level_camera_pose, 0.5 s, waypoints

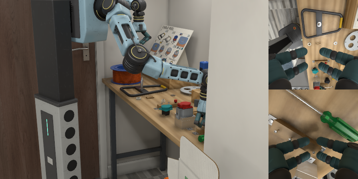R 296 553 1318, 0 100 0, -53 0 -85, 12, tips 19 -14 109, 19 14 109, -19 14 109, -19 -14 109. L 23 285 1894, 0 100 1, 95 0 30, 22, tips 19 19 109, 19 -19 109, -19 -19 109, -19 19 109. Base. Camera 575, 0 28 96, 100 1 0
R574638579500600500447500415012t500500500i500500500m500500500r500500500 L506571724500600501595500530022t500500500i500500500m500500500r500500500 B500500500

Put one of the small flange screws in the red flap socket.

R574638579500600500447500415000t500509501i500491500m500491500r500508500
